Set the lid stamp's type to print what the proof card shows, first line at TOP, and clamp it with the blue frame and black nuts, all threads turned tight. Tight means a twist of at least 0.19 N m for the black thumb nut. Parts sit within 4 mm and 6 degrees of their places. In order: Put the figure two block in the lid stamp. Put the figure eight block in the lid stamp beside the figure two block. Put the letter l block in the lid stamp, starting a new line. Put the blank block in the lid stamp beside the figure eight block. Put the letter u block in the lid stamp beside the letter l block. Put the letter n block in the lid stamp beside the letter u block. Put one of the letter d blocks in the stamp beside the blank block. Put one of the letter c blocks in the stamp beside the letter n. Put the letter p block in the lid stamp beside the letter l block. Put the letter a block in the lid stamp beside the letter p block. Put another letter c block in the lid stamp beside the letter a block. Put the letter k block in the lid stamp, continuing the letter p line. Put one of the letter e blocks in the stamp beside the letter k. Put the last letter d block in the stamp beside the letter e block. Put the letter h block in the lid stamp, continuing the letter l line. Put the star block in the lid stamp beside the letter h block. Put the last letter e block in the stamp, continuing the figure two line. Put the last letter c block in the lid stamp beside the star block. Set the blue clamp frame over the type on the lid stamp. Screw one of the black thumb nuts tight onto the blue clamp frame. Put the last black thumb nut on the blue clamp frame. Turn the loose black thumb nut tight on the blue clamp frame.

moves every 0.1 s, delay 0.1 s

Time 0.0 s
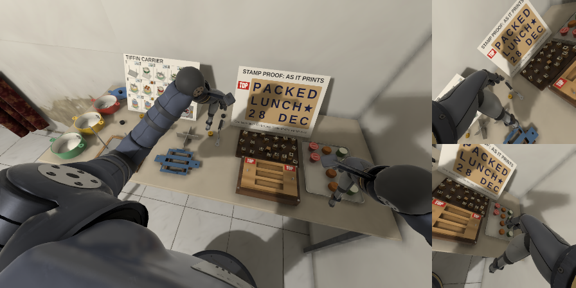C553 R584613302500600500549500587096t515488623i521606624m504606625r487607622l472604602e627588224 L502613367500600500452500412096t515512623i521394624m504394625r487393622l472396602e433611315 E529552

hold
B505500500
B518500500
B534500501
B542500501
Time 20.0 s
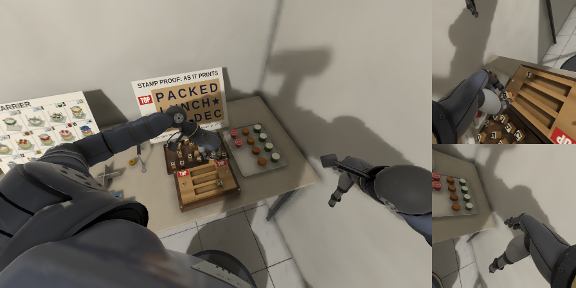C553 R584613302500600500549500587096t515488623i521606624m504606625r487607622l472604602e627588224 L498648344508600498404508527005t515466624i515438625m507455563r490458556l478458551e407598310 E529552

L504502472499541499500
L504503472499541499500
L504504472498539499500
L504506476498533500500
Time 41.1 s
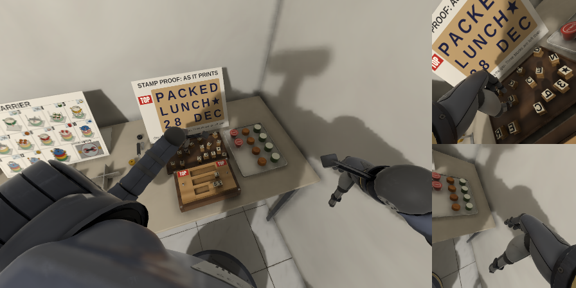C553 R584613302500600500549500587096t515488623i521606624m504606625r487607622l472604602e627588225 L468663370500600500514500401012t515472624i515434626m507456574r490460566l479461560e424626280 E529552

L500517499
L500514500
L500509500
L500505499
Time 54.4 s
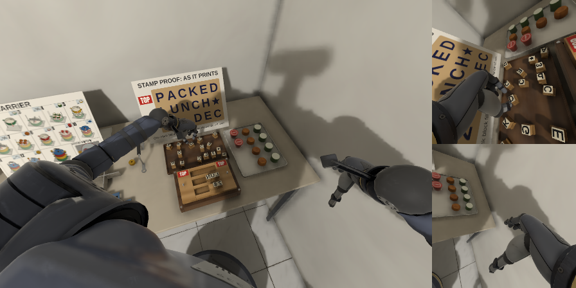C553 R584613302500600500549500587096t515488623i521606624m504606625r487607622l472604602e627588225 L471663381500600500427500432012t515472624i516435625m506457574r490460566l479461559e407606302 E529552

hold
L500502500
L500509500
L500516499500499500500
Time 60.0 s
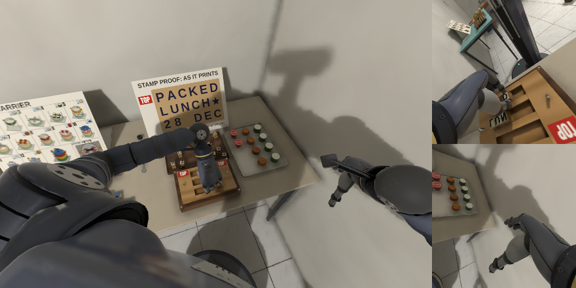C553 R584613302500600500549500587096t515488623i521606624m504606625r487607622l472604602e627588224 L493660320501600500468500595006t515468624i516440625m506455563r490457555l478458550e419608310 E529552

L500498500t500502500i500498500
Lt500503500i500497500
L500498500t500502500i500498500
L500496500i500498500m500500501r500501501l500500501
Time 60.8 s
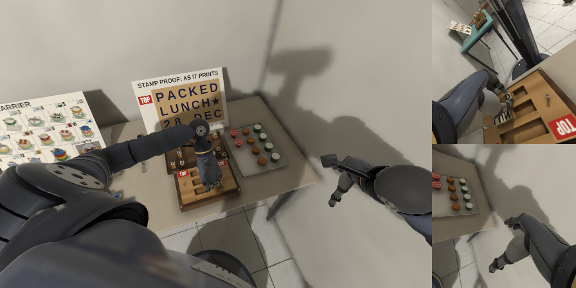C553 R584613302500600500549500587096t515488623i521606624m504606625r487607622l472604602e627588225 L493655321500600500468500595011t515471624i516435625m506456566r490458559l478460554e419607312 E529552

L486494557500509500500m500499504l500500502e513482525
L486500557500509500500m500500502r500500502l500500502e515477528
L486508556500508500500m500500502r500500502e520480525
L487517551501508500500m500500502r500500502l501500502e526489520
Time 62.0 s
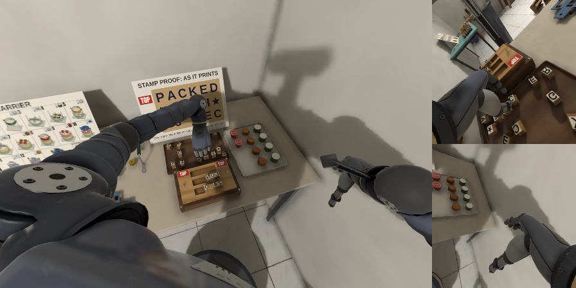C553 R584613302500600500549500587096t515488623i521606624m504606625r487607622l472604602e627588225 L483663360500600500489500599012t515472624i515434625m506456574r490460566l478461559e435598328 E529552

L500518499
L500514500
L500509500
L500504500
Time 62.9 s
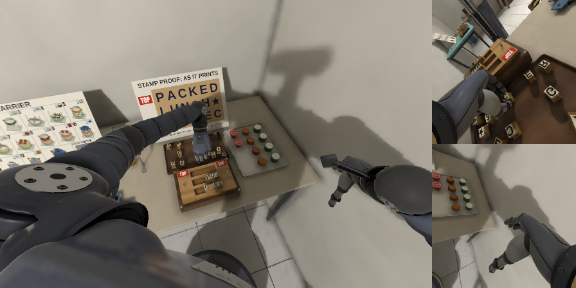C553 R584613302500600500549500587096t515488623i521606624m504606625r487607622l472604602e627588224 L483671360500600500490500600011t515472624i515434625m506456574r490460566l478461559e438600327 E529552

Li501505500
L500498500t500499500i501503500
L500490500t500497499i501504498r500500499
L500480499t501493498i501508497m500500497r500500497l501499498
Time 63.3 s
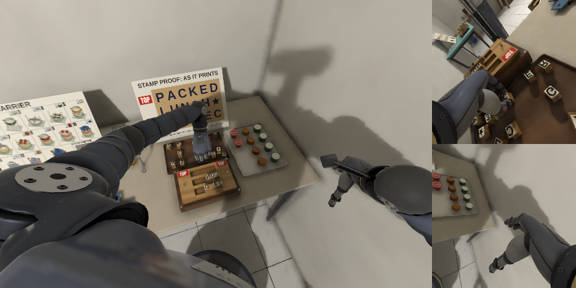C553 R584613302500600500549500587096t515488623i521606624m504606625r487607622l472604602e627588224 L483670360500600500491500600007t515469624i516438626m506456574r490460566l478461559e438600327 E529552

L501465496499499499500t501489497i501511497
L502453490499498499500i501510497m500500497r500500497l501499497e478484504
L505456475497495500500m500500497r500500497e472484500
L508469459495492500500t501489497m500500497l500500498e472492494
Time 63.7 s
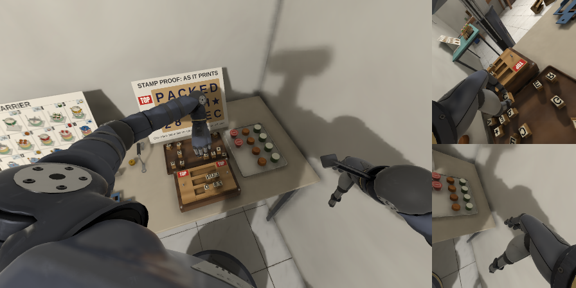C553 R584613302500600500549500587096t515488623i521606624m504606625r487607622l472604602e627588224 L483654357501600500488501599005t515468624i516440625m506456571r490460563l479460557e432596328 E529552

L510485449493490499500m500500497r500500497l500500498
L511497448493489498500m500500497l500500498
L509506456494491499500
L506511468495493499500m500500497r500499497l500499498
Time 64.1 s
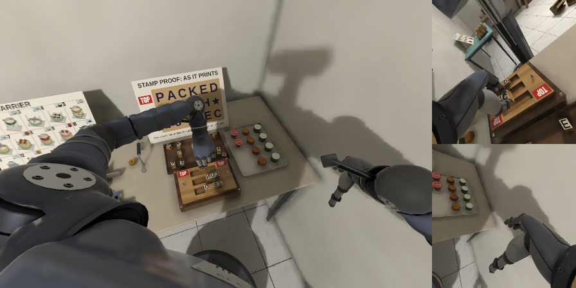C553 R584613302500600500549500587096t515488623i521606624m504606625r487607622l472604602e627588225 L488649336503600491475509596005t515468624i516440625m507456567r490460560l479460554e421595324 E529552

L504508483
Lm500500497l500499498
hold
Lm500499498r500499499l500499498
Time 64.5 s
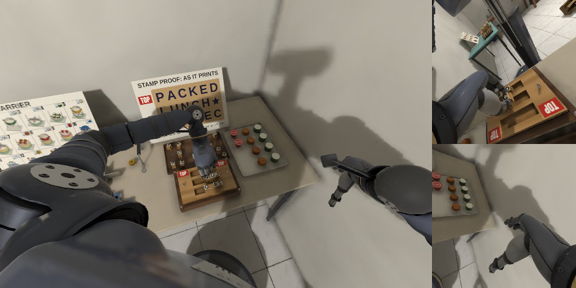C553 R584613302500600500549500587096t515488623i521606624m504606625r487607622l472604602e627588224 L489651330504599488470512595005t515468624i516440625m507456564r490459557l478459552e418597320 E529552

L500502500
L500507499500499500500
L500512499500498500500r499499499
L500513499500498500500
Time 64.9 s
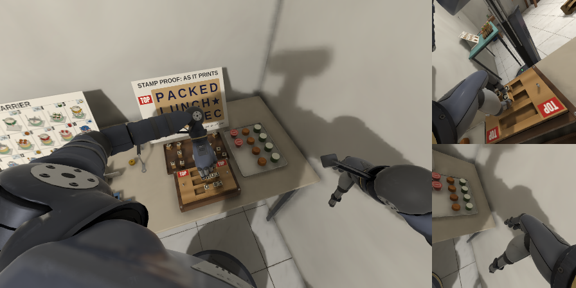C553 R584613302500600500549500587096t515488623i521606624m504606625r487607622l472604602e627588225 L489654329504599488469512594006t515468624i516440625m507455563r490458556l478458550e418598320 E529552

L500512499
L499508500
L499504502
L500503500504500501500
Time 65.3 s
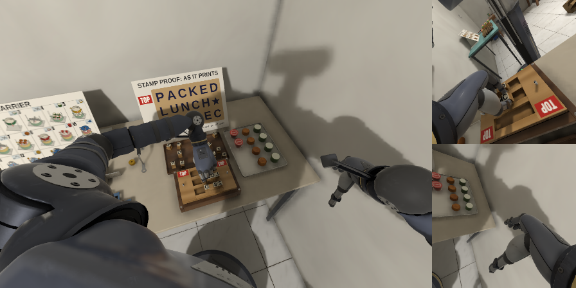C553 R584613302500600500549500587096t515488623i521606624m504606625r487607622l472604602e627588224 L489657329504599488468512594006t515468624i516440625m507455563r489457556l478458550e418599319 E529552

L501504498507500502500
L502505497508500503500
L503505497507500503500
L502503498504500501500
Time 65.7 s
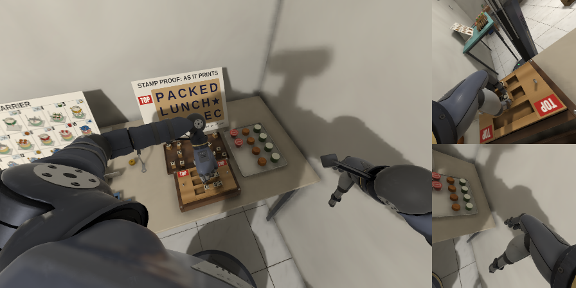C553 R584613302500600500549500587096t515488623i521606624m504606625r487607622l472604602e627588225 L489659329501600498468502595006t515468624i516440625m507455563r489457556l478458550e418599319 E529552

hold
hold
L501500500500500500500e500494504
Le499487509
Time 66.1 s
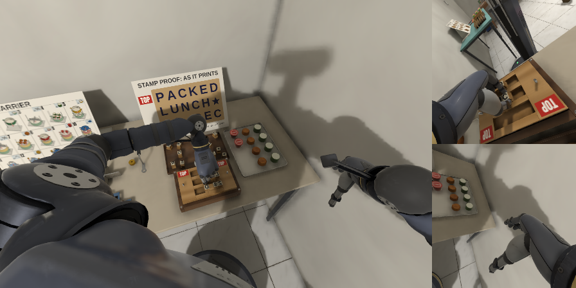C553 R584613302500600500549500587096t515488623i521606624m504606625r487607622l472604602e627588225 L490660329500600500468500595006t515468624i516440625m507455563r489457556l478458550e417599319 E529552

Le498482512
Le498481513
Le500482512
Le500482511
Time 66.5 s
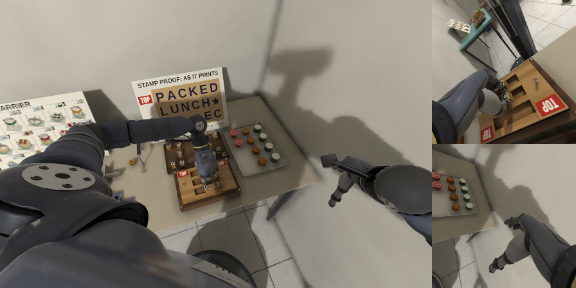C553 R584613302500600500549500587096t515488623i521606624m504606625r487607622l472604602e627588224 L490660329500600500468500595006t515468624i516440625m507455563r489457556l478458550e417592323 E529552

Le501481511
Le502483510
Lt501495499i501504499
Lt500501500i500499500
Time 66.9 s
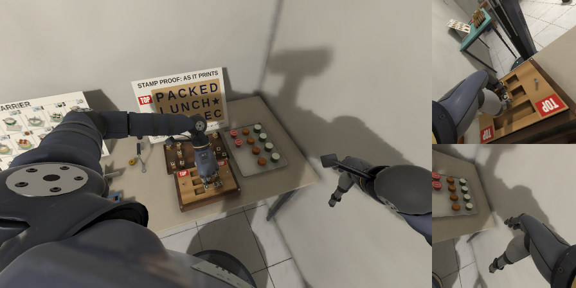C553 R584613302500600500549500587096t515488623i521606624m504606625r487607622l472604602e627588224 L490660329500600500468500595006t515468624i516440625m507455563r489457556l478458550e417585328 E529552

L499499500t500502500i500498500
Lt500503500i500497500
L500498500
Lm500500501
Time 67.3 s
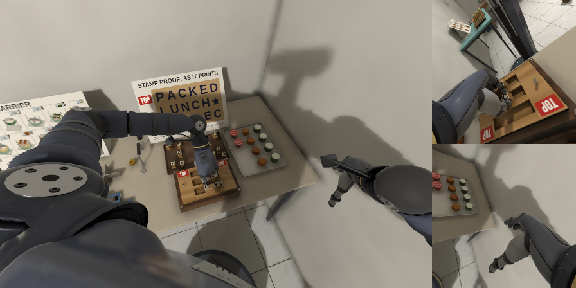C553 R584613302500600500549500587096t515488623i521606624m504606625r487607622l472604602e627588224 L490659329500600500468500595010t515471624i516437625m507455563r489457556l478458550e417584328 E529552

L500493501500497500500i499499500m500500502r501502503l500501501
L500485502500494500500i499499500m500502507r500502506l501502505
L500483504500483500500i500499500m500501505r500501505l501503505
L500488508500469500500t500501500i500499500m500501507r500500503l501501506
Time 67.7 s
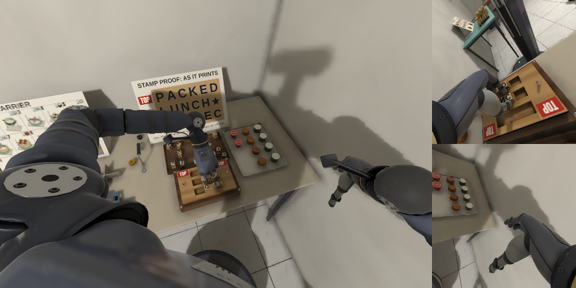C553 R584613302500600500549500587096t515488623i521606624m504606625r487607622l472604602e627588224 L490655330500600500461500592011t515471624i515435625m507456567r490459560l478460553e416582328 E529552

L499493510500460500500m499500505r500500502
L499496511500458500500m499500505r500500502l500500504
L500497511500458500500r500500502l500500502
L501498511500458500500r500500502
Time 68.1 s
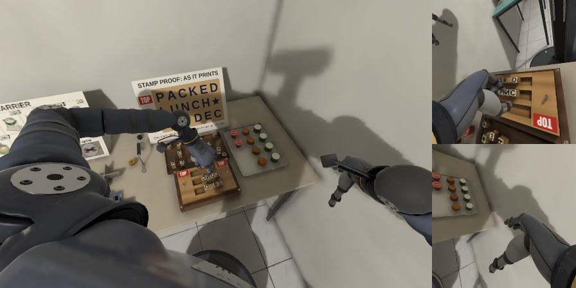C553 R584613302500600500549500587096t515488623i521606624m504606625r487607622l472604602e627588224 L490652334500600500417500556012t515472624i515434625m506456573r490459563l478461559e406578322 E529552

L500498511500460499500m500500501r500500502
L500499509500463500500
L500499508500465500500
L500500508500466500500r500501501
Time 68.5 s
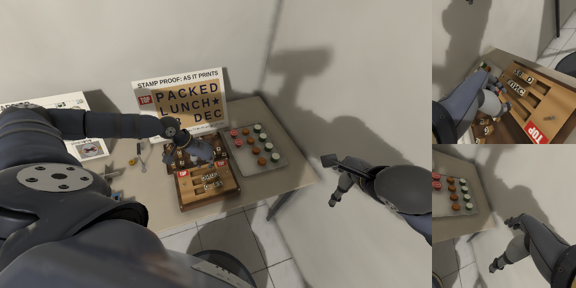C553 R584613302500600500549500587096t515488623i521606624m504606625r487607622l472604602e627588225 L490652339499600500400499501012t515472624i515434625m506457574r490459565l478461559e398573318 E529552

L500499508500467500500e494504492
L501499509500466500500e496511492
L500500509500464500500
L500500511501462500500
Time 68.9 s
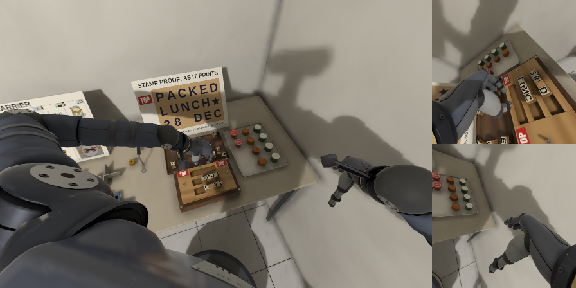C553 R584613302500600500549500587096t515488623i521606624m504606625r487607622l472604602e627588225 L490651342499600499412499453012t515472624i515434625m506457574r490460566l478461559e396574314 E529552

L501499512501460500500
L501499512500458500500
L500500512500457500500
L500501511500457500500
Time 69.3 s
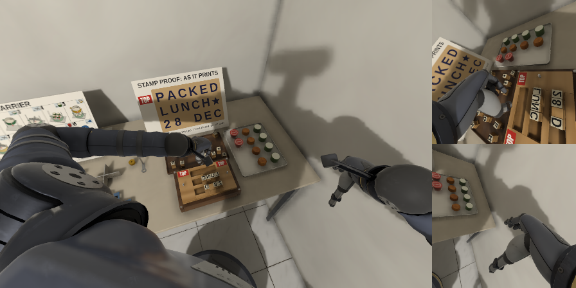C553 R584613302500600500549500587096t515488623i521606624m504606625r487607622l472604602e627588225 L490651347500600499453500412012t515472624i515434625m506457574r490460566l478461559e399583313 E529552

L500501511500457501500
L500502511500457501500
L501502511500457501500e541532504
L501502511500458501500
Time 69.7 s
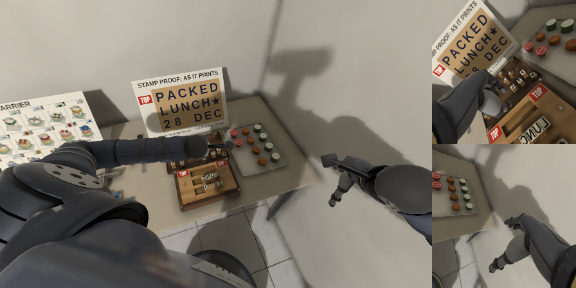C553 R584613302500600500549500587096t515488623i521606624m504606625r487607622l472604602e627588225 L490652352501600500515500401012t515472624i515434625m506457574r490460566l478461559e411599313 E529552

L501502511500458501500
L501503510499460501500e542520505
L502503508499468501500e529494522
L502502506499475501500e517469537
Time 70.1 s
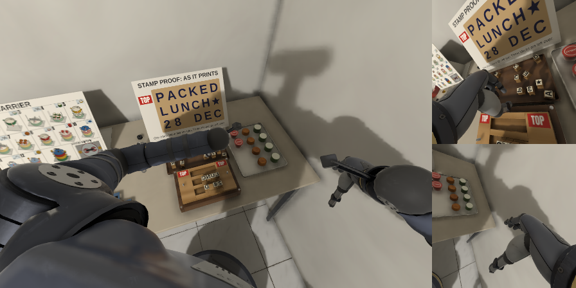C553 R584613302500600500549500587096t515488623i521606624m504606625r487607622l472604602e627588225 L490653356501600500568499426012t515472624i515434625m506457574r490460566l478461559e428610315 E529552

L499501507500478501500e513463536
L498502507499475500500e516468529
L499504508499467500500e522473525
L500506511500460500500e527480519
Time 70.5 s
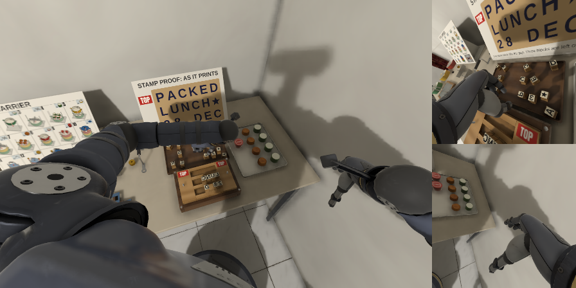C553 R584613302500600500549500587096t515488623i521606624m504606625r487607622l472604602e627588224 L490654359500600500590500456012t515472624i515434625m506457574r490460566l478461559e435597328 E529552

L501509512500458500500e527490511
L501514510500461500500e524500504
L500519508500468500500e520507499
L500518505500477499500
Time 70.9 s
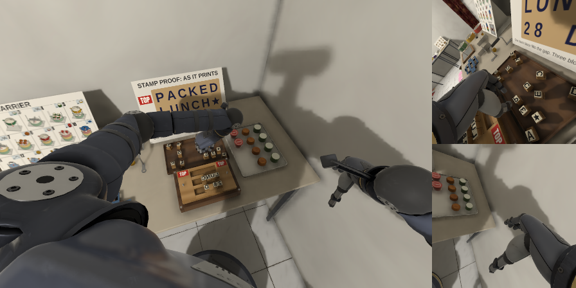C553 R584613302500600500549500587096t515488623i521606624m504606625r487607622l472604602e626588224 L490659364500600500599500513012t515472624i515434625m506457574r490460566l478461559e446592334 E529552

L500511502500489500500
L500503500500497500500
hold
hold
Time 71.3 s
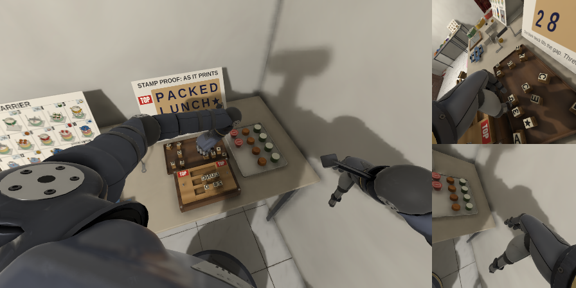C553 R584613302500600500549500587096t515488623i521606624m504606625r487607622l472604602e627588224 L490663365500600500596500529012t515472624i515434625m506457574r490460566l478461559e450594333 E529552

L499508501
L499516501500501500500
L500517500
L500514499
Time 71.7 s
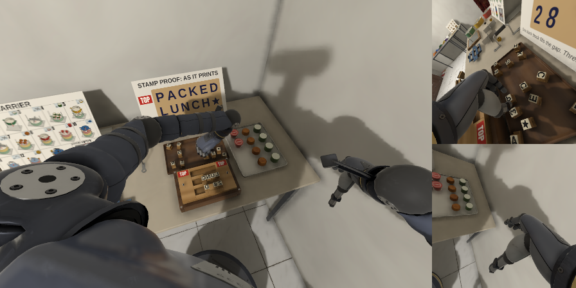C553 R584613302500600500549500587096t515488623i521606624m504606625r487607622l472604602e627588224 L490667365500600500596500528012t515472624i515434625m506457574r490460566l478461559e451596332 E529552

L501509499
L500504500
hold
hold
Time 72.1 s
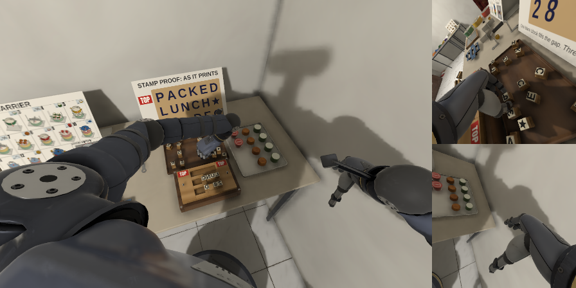C553 R584613302500600500549500587096t515488623i521606624m504606625r487607622l472604602e627588225 L490670365500600500596500528012t515472624i515434625m506457574r490460566l478461559e453597332 E529552

hold
L500501500t500496500i500504500
hold
Lt500496500i500505500
L500498500t500497500i501505500
L500489500t500501500i500501500
